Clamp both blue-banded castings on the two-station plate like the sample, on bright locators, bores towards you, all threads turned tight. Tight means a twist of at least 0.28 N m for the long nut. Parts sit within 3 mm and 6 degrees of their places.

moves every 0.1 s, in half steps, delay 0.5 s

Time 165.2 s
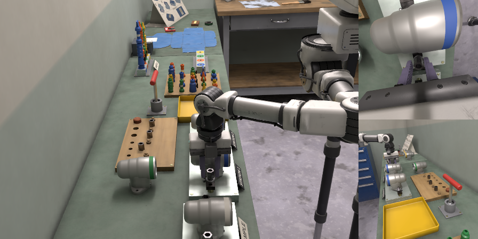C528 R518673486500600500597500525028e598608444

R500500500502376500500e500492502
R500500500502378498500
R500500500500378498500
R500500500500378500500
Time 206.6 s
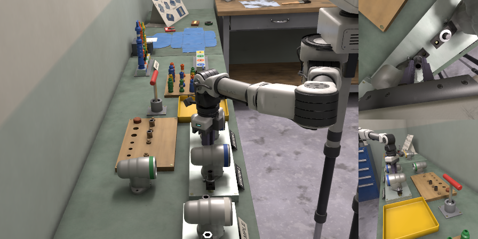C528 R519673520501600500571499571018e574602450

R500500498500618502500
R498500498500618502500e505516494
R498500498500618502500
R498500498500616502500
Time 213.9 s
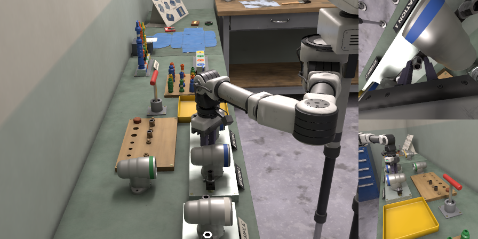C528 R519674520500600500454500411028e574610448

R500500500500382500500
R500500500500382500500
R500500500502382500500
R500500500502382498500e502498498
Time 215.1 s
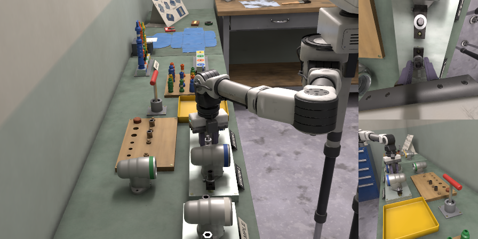C528 R519674520500600500589500545028e574604449

R500500500502390500472
R500500500500430500500
R500500500500472500500
hold
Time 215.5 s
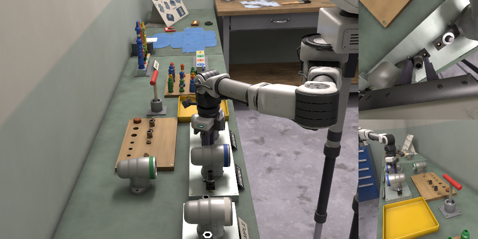C528 R519674520500600500527500596028e574601450

hold
R500500500500500500500
hold
hold
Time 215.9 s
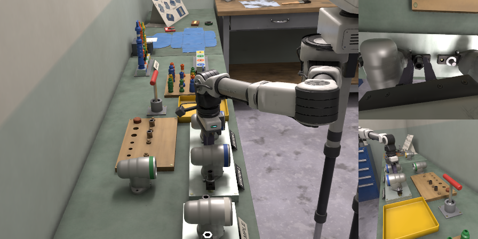C528 R519674520500600500474500597018e574600450

R500500498500544500500
R500500498500588500500
R500500498500610502500
R500500498500612502500
R500500498500612502500
R500500498500610502500
R500500498500610502500
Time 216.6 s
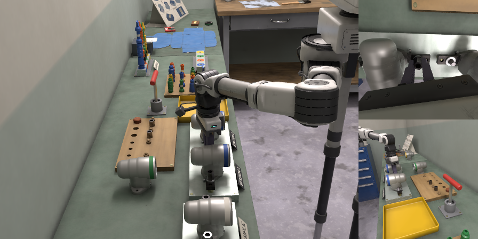C528 R519674520500600500494500600018e574601450

R500500498500612502500
R500500498500612502500
R500500498500612502500
R500500498500612502500
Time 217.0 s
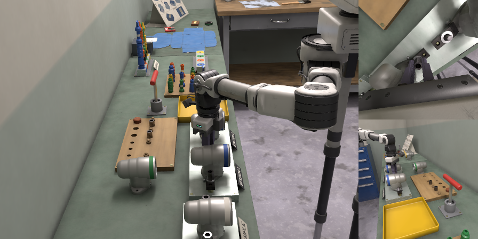C528 R519674520501600500566499575018e574603449

R500500498500610502500e505518494
R500500498500602502500
R500500498500592502500
R500500498500580502500
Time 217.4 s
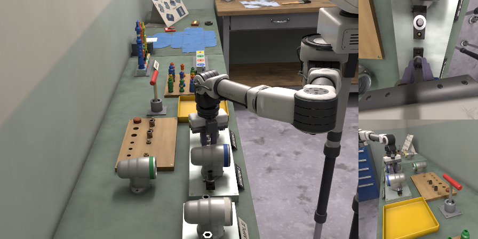C528 R519674520501600500600499496018e574605449

R500500498500568502500
R500500498500556502500
R500500498502546502500
R500500498502528502500
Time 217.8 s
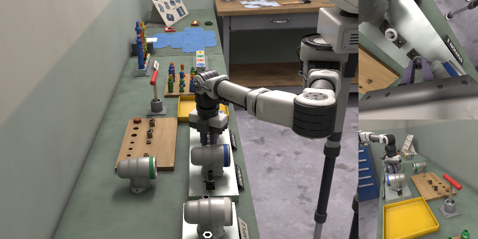C528 R519674520501600500577499436018e573608449

R500500498500512502500
hold
hold
R500500498500510502500
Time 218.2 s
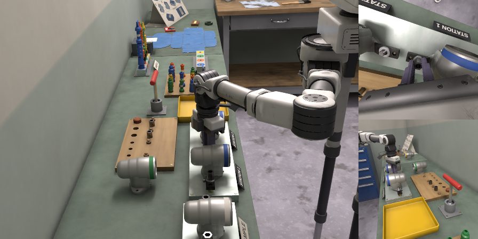C528 R519674520501600500537500407018e574608449

R500500498500516502500
R500500498500514502500
hold
hold
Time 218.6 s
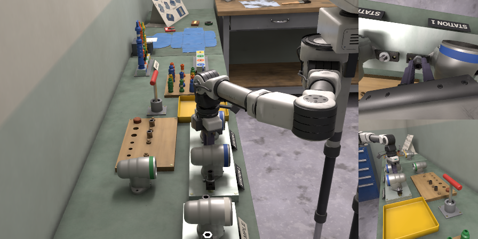C528 R519674520501600500533500406018e574608449

R500500498500502502514
hold
hold
hold
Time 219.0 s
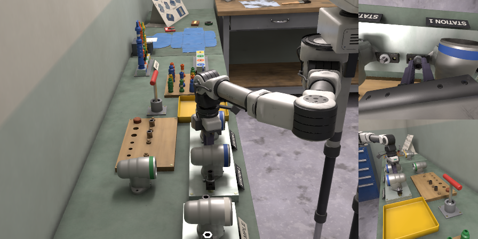C528 R519674520501600500526500403018e574609449

R500496500
R500476502
R498450502500498500500
R489418511500484500500
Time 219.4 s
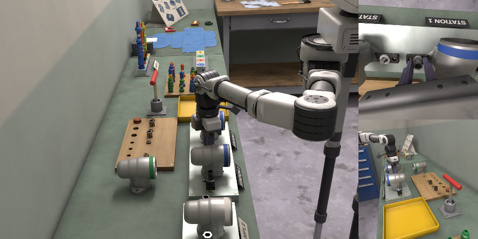C528 R519674520500600500525500403032e574609449

R475400521500466500500
R455418541500436498500
R435452557502410498500
R424486568502398500500
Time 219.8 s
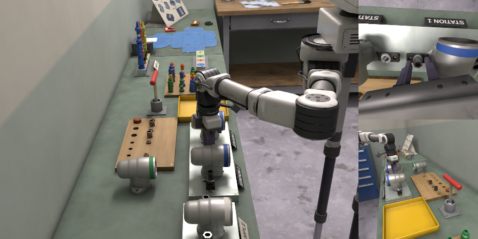C528 R518667520500600500527500404032e574606449

R422506568500396500500
R424516568500394500500
R422520566502394500500
R422522566502394500500
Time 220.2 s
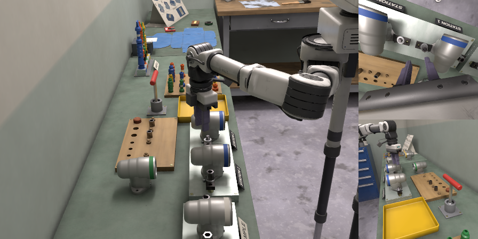C528 R510653528500600500563500422032e565595455

R424522566502394500500
R424526568500394500500
R422534568500394500500
R424548564500398500500
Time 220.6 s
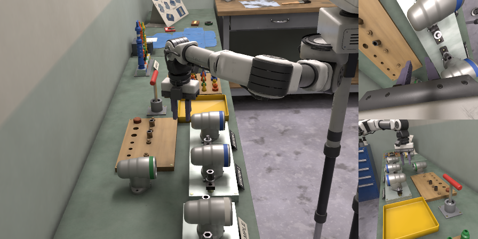C528 R494655541500600500599500485032e548589469

R431560559502406500500
R453564539502436500500
R476558519500466502500
R492536503
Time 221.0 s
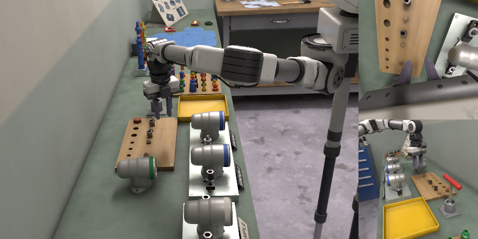C528 R476662557501600500576500565032e534588485

R498514502
hold
hold
R500512498
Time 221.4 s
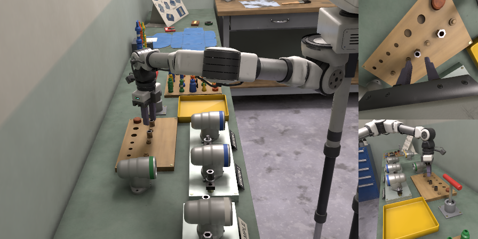C528 R468672564500600500546500589032e525594496

R500522498500498500500
R500534498
R500538500
R500536500
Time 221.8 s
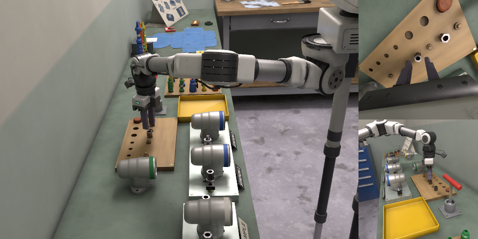C528 R468674564500600500545500589032e525595497

R500526500
R500514500
hold
hold
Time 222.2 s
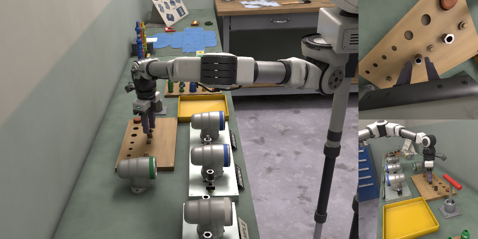C528 R468680564500600500544500590032e524598497

R500500500500500500468
hold
hold
hold
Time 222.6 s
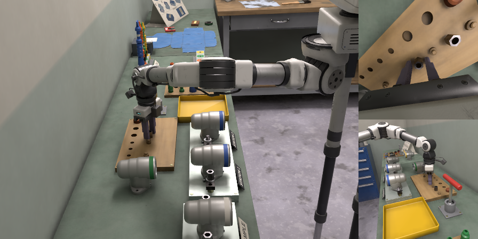C528 R468684564500600500545500590032e524599497

hold
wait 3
R500474502
R504446500500496500500
R525420489500476500500
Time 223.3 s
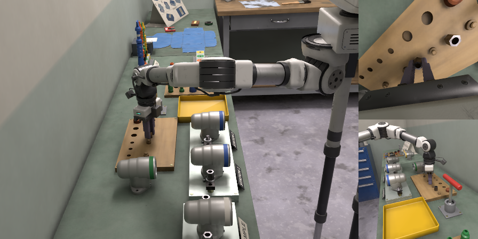C528 R468684564500600500545500590018e524599497

R553410476500452498500e541442458
R581414463500426498500e554460432
R602430455500408498500e560488414
R610446448500396498500e564502411
R615460446500394496500e570504415
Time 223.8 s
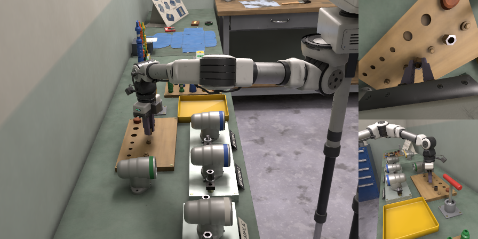C528 R470675563500600500539500592018e526594495

R615472446500394496500e575498424
R614488448500394498500e576502430
R606520451500402498500e569516437
R589552460500416498500e556520452
